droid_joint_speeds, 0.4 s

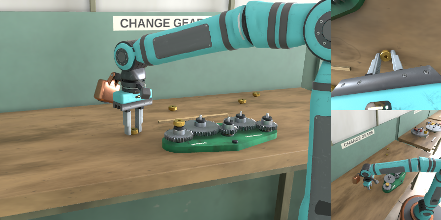R joints -22 -1 108 0 73 10, 596 212 16, 0 0 -100, -20 98 0, 29. Base. Camera -344 660 408, 82 -49 -30, -51 -86 2

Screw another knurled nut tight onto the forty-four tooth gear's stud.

[0.02, -0.04, -0.07, 0.00, 0.11, -0.22, 0.99, 0.000, 0.000, 0.000]
